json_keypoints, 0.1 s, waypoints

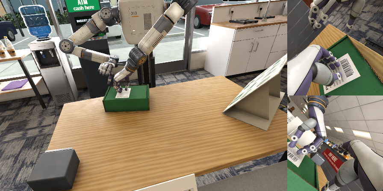R 374 -227 145, 80 -17 -57, 59 12 79, 96, tips 15 -13 123, 21 106 124, 4 106 125, -12 107 121, -27 103 103. L 435 -128 102, -4 0 -100, 3 100 0, 13, tips 15 -33 125, 21 -61 125, 4 -61 125, -13 -62 122, -28 -63 110. Base. Camera 1212 26 528, -85 -4 -53, -1 100 -7
{"right": {"points": [277.8, -207.2, 213.7, 339.5, -234.3, 98.7, 408.5, -220.0, 190.8], "thumb": [14.9, -12.5, 122.9], "index": [21.2, 105.5, 124.0], "middle": [3.7, 106.3, 125.1], "ring": [-12.2, 107.1, 121.3], "little": [-27.4, 103.3, 102.8]}, "left": {"points": [440.3, -128.7, 221.8, 435.6, -111.6, 101.9, 434.6, -144.9, 101.8], "thumb": [15.3, -32.8, 124.8], "index": [21.1, -60.8, 125.2], "middle": [4.2, -61.2, 125.4], "ring": [-12.6, -61.8, 121.8], "little": [-28.0, -63.2, 109.5]}, "base": [0.0, 0.0, 0.000]}

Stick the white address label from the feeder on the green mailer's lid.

{"right": {"points": [304.5, -286.1, 229.1, 359.6, -304.2, 109.1, 433.8, -290.9, 197.2], "thumb": [14.7, -12.6, 123.0], "index": [21.1, 104.8, 124.4], "middle": [3.7, 106.4, 125.0], "ring": [-12.2, 106.5, 121.2], "little": [-27.6, 104.7, 102.4]}, "left": {"points": [440.5, -128.3, 209.7, 436.5, -110.6, 89.8, 435.4, -145.0, 89.7], "thumb": [15.4, -32.6, 124.8], "index": [21.1, -61.1, 125.3], "middle": [4.2, -61.2, 125.6], "ring": [-12.6, -61.7, 121.8]}, "base": [0.1, -0.3, 0.000]}
